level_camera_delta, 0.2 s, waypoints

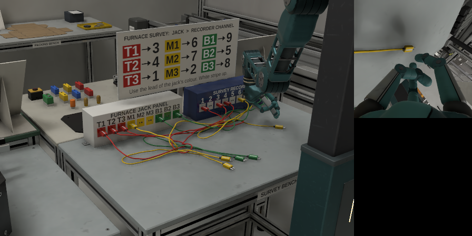R 401 676 1673, 65 72 -25, 67 -70 -25, 22, tips 0 30 107, 12 7 153, -13 7 152. Base. Camera 730, 1 39 92, 100 -3 0

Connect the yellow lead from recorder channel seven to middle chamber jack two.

R500505499500500500499t500499498i501500501m500500500 B500500500
